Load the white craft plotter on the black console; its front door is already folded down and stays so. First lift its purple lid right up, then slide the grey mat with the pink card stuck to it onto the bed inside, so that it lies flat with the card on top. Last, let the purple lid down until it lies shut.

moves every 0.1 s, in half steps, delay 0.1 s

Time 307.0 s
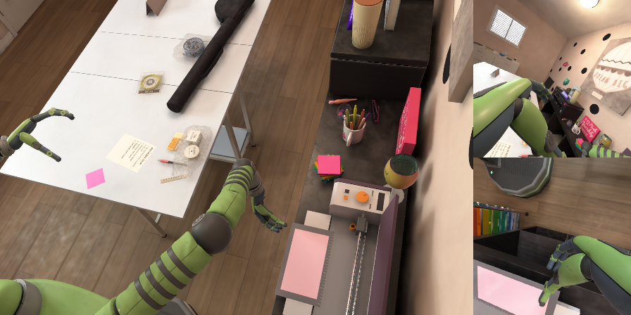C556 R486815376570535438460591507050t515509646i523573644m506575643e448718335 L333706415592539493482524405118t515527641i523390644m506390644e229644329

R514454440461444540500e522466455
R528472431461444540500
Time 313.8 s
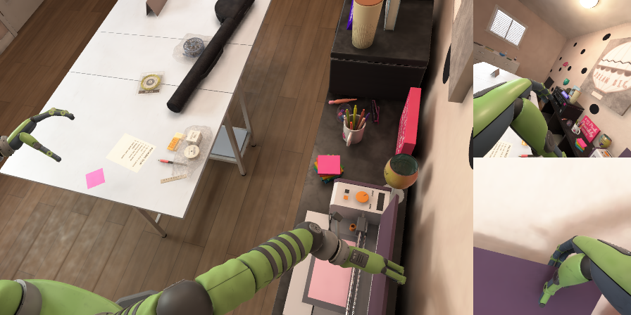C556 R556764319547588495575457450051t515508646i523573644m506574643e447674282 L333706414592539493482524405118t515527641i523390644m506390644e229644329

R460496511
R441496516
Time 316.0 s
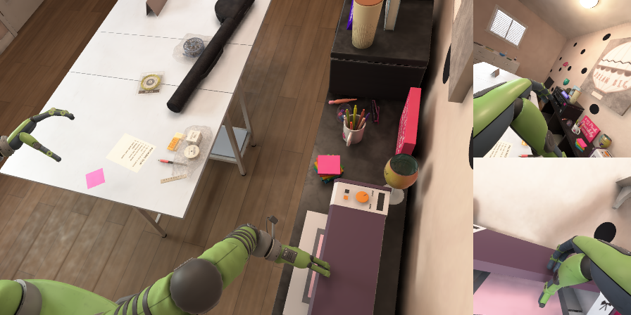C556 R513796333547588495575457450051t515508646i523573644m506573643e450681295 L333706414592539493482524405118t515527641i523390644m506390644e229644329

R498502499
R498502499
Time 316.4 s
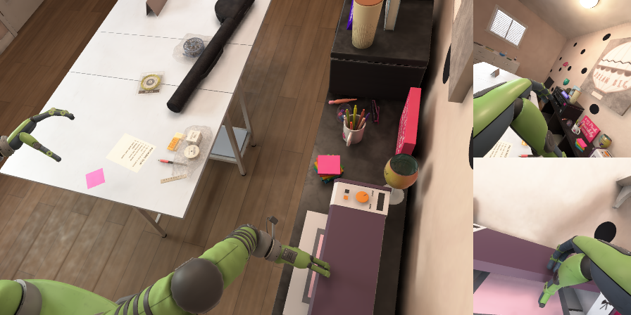C556 R513796333547588495575457450051t515508646i523573644m506573643e451682295 L333706414592539493482524405118t515527641i523390644m506390644e229644329

hold
hold
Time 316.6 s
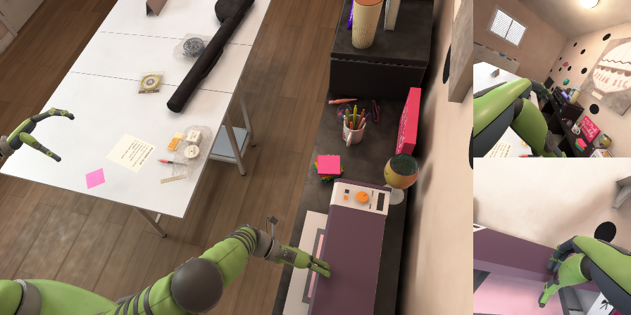C556 R513797333547588495575457450051t515508646i523573644m506574643e451682295 L333706414592539493482524405118t515527641i523390644m506390644e229644329

Rm500499501
hold
hold
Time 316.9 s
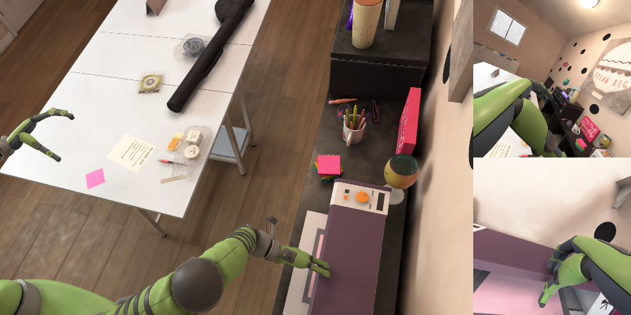C556 R513797333547588495575457450051t515508646i523573644m506574643e451682295 L333706414592539493482524405118t515527641i523390644m506390644e229644329

R496494498t500494499i500506500m500506501
R493484501t500489498i500512500m500513501
R483462502t500487498i500514500m500518500
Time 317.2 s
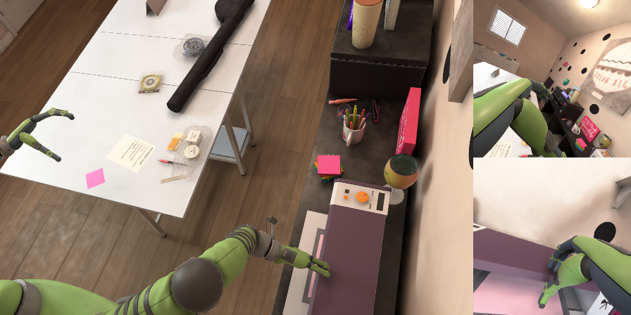C556 R513796333547588495575457450057t515505646i523577644m506577644e451682295 L333706414592539493482524405118t515527641i523390644m506390644e229644329

R469442504m500509499
R448428504e462446478
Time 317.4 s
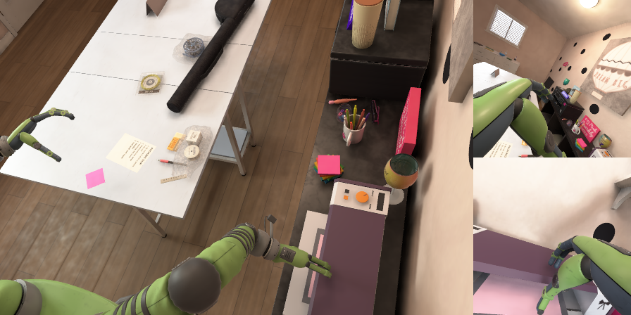C556 R511793333547588495575457450076t515497644i523586644m506589644e450680295 L333706414592539493482524405118t515527641i523390644m506390644e229644329

R432422505m500498500
R418420504
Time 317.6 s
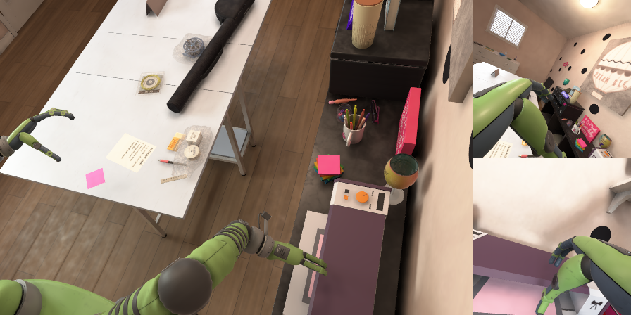C556 R507787334547588495575457450080t515494644i524588644m506589643e446675293 L333706414592539493482524405118t515527641i523390644m506390644e229644329

R413418506
R411422505
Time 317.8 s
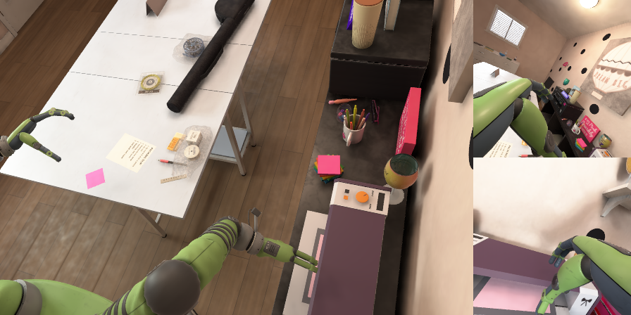C556 R500780334547588495575457450080t515494644i523589644m506588644e442670291 L333706414592539493482524405118t515527641i523390644m506390644e229644329

R418430504
R436446502
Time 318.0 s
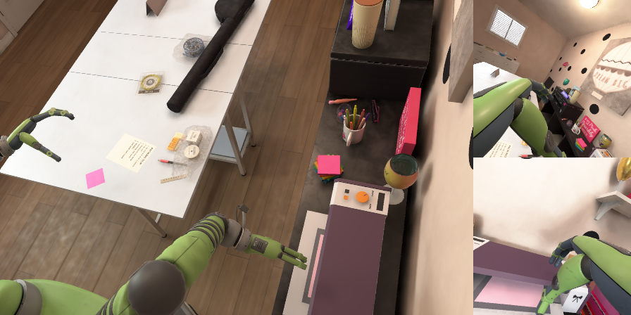C556 R492773335547588495575457450080t515494644i523589644m506588644e437665290 L333706414592539493482524405118t515527641i523390644m506390644e229644329

R456462502
R477478501
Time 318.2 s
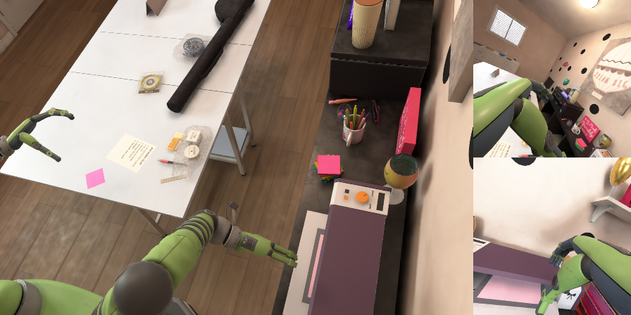C556 R487769335547588495575457450080t515494644i523589644m506588644e432661288 L333706414592539493482524405118t515527641i523390644m506390644e229644329

R489490499
hold
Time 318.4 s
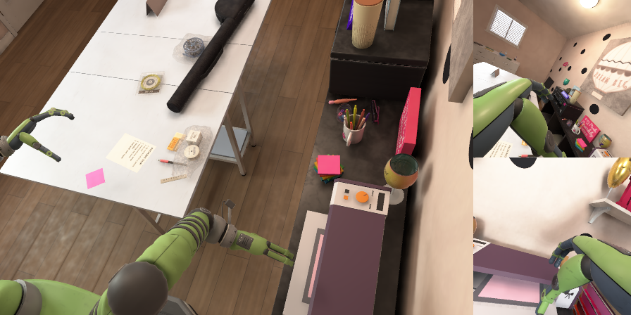C556 R485767335547588495575457450080t515494644i523589644m506588644e430659288 L333706414592539493482524405118t515527641i523390644m506390644e229644329

hold
hold
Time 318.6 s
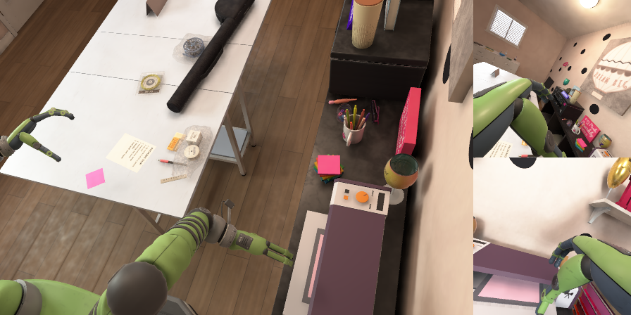C556 R485767335547588495575457450080t515494644i523589644m506588644e430659288 L333706414592539493482524405118t515527641i523390644m506390644e229644329

hold
hold
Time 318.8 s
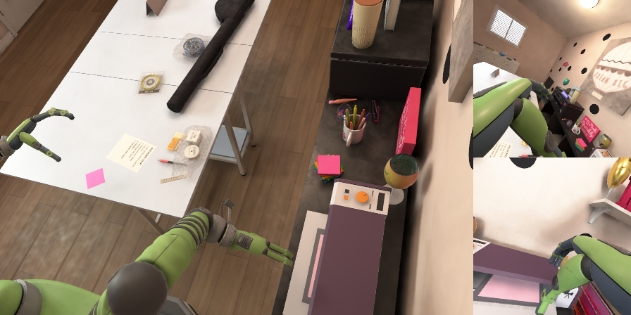C556 R485767335547588495575457450080t515494644i523589644m506588644e430659288 L333706414592539493482524405118t515527641i523390644m506390644e229644329

hold
hold
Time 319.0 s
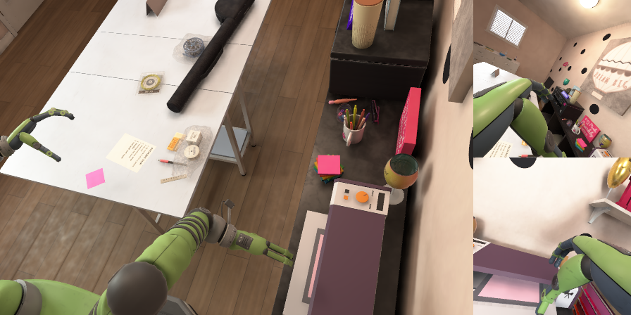C556 R485767335547588495575457450080t515494644i523589644m506588644e430659288 L333706414592539493482524405118t515527641i523390644m506390644e229644329

hold
hold
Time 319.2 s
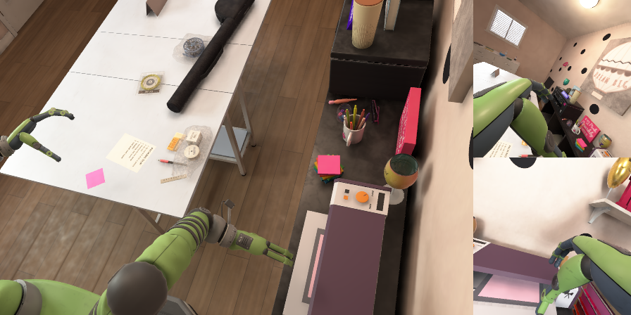C556 R485767335547588495575457450080t515494644i523589644m506588644e430659288 L333706414592539493482524405118t515527641i523390644m506390644e229644329

done
